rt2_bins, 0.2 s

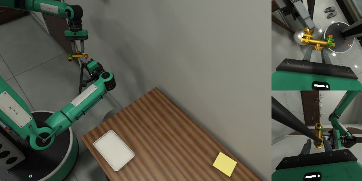R 474 -152 125, -7 99 -10, -12 9 99, 41. L 492 -73 127, -28 -34 -90, -78 63 0, 33. Camera 183 -947 891, 39 48 -78, 77 -63 0

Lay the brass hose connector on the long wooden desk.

0 128 128 128 151 153 131 215 128 128 128 128 128 128 215
